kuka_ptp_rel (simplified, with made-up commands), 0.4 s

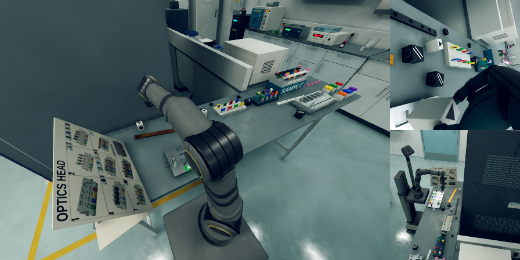R joints -43 9 -35 92 -37 84 64, 440 -45 193, -31 -20 -93, 53 -85 0, 17, tips 13 18 104, 13 58 105, 5 38 53. Torso joints 489. Base. Camera 11 122 583, 62 -31 -72, -45 -89 0

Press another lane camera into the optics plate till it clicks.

PTP_REL {A1 1.92, A2 6.03, A3 -0.96, A4 3.06, A5 5.94, A6 1.43, A7 13.71}
GRIP(1.9)
SET_thumb({thumb_x 1.6, thumb_y 0.3, thumb_z -0.6})
